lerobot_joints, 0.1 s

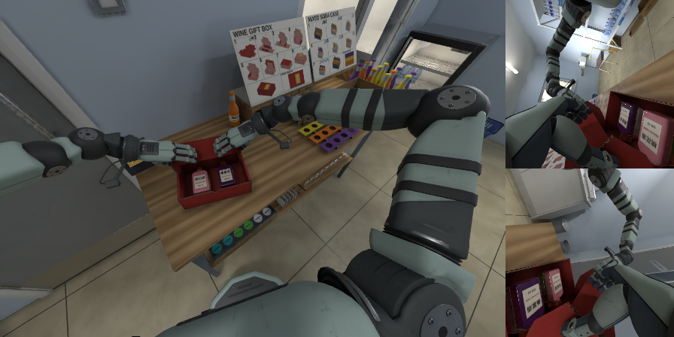R joints 128 42 47 102 2 -37 -114, 504 -61 981, 35 38 -86, -33 91 27, 72, tips 14 -4 104, 18 81 105, 3 81 105, -11 81 102. L joints 137 38 28 102 -16 -40 -108, 501 90 981, 35 -38 -86, 32 91 -27, 73, tips 13 5 104, 18 -80 106, 3 -81 105, -11 -80 103. Torso joints 639. Base. Camera 126 -22 1366, 59 -17 -79, -28 -96 0
{"right_j1.pos": 128.2, "right_j2.pos": 41.6, "right_j3.pos": 46.6, "right_j4.pos": 102.1, "right_j5.pos": 1.5, "right_j6.pos": -37.3, "right_j7.pos": -114.2, "right_grip.pos": 89, "right_thumb_x.pos": 13.7, "right_thumb_y.pos": -3.9, "right_thumb_z.pos": 104.0, "right_index_x.pos": 17.5, "right_index_y.pos": 80.7, "right_index_z.pos": 105.2, "right_middle_x.pos": 3.0, "right_middle_y.pos": 80.6, "right_middle_z.pos": 105.4, "right_ring_x.pos": -11.0, "right_ring_y.pos": 81.2, "right_ring_z.pos": 102.2, "left_j1.pos": 137.2, "left_j2.pos": 38.4, "left_j3.pos": 27.9, "left_j4.pos": 102.5, "left_j5.pos": -16.5, "left_j6.pos": -39.6, "left_j7.pos": -108.0, "left_grip.pos": 91, "left_thumb_x.pos": 13.2, "left_thumb_y.pos": 5.5, "left_thumb_z.pos": 103.7, "left_index_x.pos": 17.7, "left_index_y.pos": -80.1, "left_index_z.pos": 105.5, "left_middle_x.pos": 3.2, "left_middle_y.pos": -80.6, "left_middle_z.pos": 105.1, "left_ring_x.pos": -10.5, "left_ring_y.pos": -80.5, "left_ring_z.pos": 102.5, "t1.pos": 639.3, "forward.pos": 0.0, "left.pos": 0.0, "turn_left.pos": 0.0}

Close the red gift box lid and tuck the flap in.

{"right_j1.pos": 127.5, "right_j2.pos": 42.6, "right_j3.pos": 46.0, "right_j4.pos": 103.8, "right_j5.pos": -0.3, "right_j6.pos": -36.8, "right_j7.pos": -117.4, "right_grip.pos": 70, "right_thumb_x.pos": 14.2, "right_thumb_y.pos": 8.3, "right_thumb_z.pos": 105.0, "right_index_x.pos": 17.5, "right_index_y.pos": 80.8, "right_index_z.pos": 105.2, "right_middle_x.pos": 3.0, "right_middle_y.pos": 80.8, "right_middle_z.pos": 105.4, "right_ring_x.pos": -10.4, "right_ring_y.pos": 80.8, "right_ring_z.pos": 102.2, "left_j1.pos": 137.4, "left_j2.pos": 39.0, "left_j3.pos": 26.8, "left_j4.pos": 104.5, "left_j5.pos": -17.6, "left_j6.pos": -38.6, "left_j7.pos": -111.6, "left_grip.pos": 72, "left_thumb_x.pos": 11.8, "left_thumb_y.pos": -0.7, "left_thumb_z.pos": 104.7, "left_index_x.pos": 17.9, "left_index_y.pos": -80.8, "left_index_z.pos": 105.5, "left_middle_x.pos": 3.2, "left_middle_y.pos": -81.0, "left_middle_z.pos": 105.0, "left_ring_x.pos": -10.6, "left_ring_y.pos": -80.0, "left_ring_z.pos": 102.5, "t1.pos": 639.3, "forward.pos": 0.0, "left.pos": 0.0, "turn_left.pos": 0.0}
